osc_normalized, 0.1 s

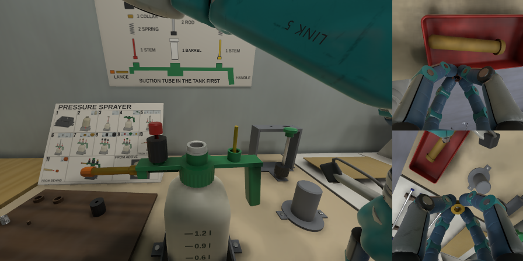R 425 -160 286, -1 0 -100, 97 24 -1, 12, tips 0 -12 123, 12 0 123, 0 13 123, -13 0 123. L 317 -136 107, 9 -19 -98, 93 -35 15, 7, tips 0 9 123, 10 0 123, 0 -12 123, -11 0 123. Base. Head 22 17. Camera 164 34 323, 89 35 -30, 37 -93 0

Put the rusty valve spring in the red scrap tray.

[0.000, 0.000, 0.000, 0.000, 0.000, 0.000, 1.00, 0.000, 0.000, 0.000, 0.000, 0.000, 0.000, 0.000, 0.000, 0.000, 0.000, 0.000, 0.000, -0.008, -0.002, -0.033, 0.000, 0.000, 0.000, 1.00, 0.000, 0.000, 0.000, 0.000, 0.000, 0.000, 0.000, 0.000, 0.000, 0.000, 0.000, 0.000, 0.000, 0.000, 0.000, 0.000, 0.000]
